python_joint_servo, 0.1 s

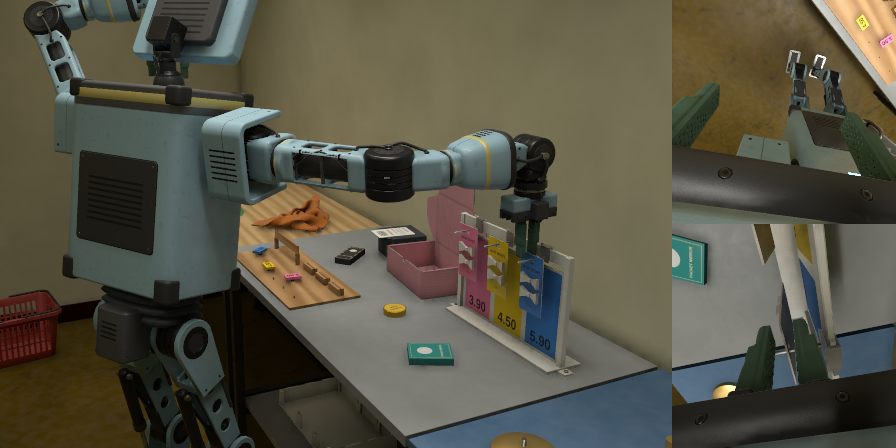R joints 106 96 -91 63 86 -94 -92, 247 -784 242, 0 -2 -100, 85 -53 1, 18. L joints 2 137 50 109 -33 101 -130, 270 247 557, 0 0 -100, 0 -100 0, 110. Torso joints 508. Base. Camera -1227 -1265 747, 80 52 -28, 54 -84 0
right.servo_j([1.845, 1.677, -1.585, 1.096, 1.506, -1.634, -1.598])
right.gripper.move(0.018)
left.servo_j([0.039, 2.384, 0.881, 1.899, -0.577, 1.757, -2.270])
left.gripper.move(0.110)
torso.move(0.508)
base.move(0.000, 0.000, 0.000)

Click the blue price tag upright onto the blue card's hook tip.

right.servo_j([1.864, 1.720, -1.512, 1.229, 1.478, -1.724, -1.567])
left.servo_j([0.041, 2.382, 0.881, 1.900, -0.577, 1.757, -2.270])
